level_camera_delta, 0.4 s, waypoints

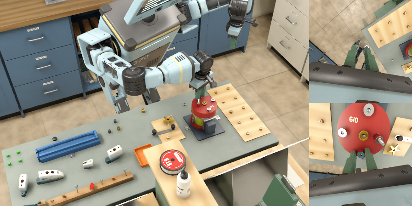R 184 1287 1319, 1 100 0, -71 1 -70, 23. L 363 1204 1588, 0 100 0, -40 0 -92, 23. Base. Camera 1424, -1 71 70, 100 2 0

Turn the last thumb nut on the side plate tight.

R500501500499440500477 L500500500 B500500500
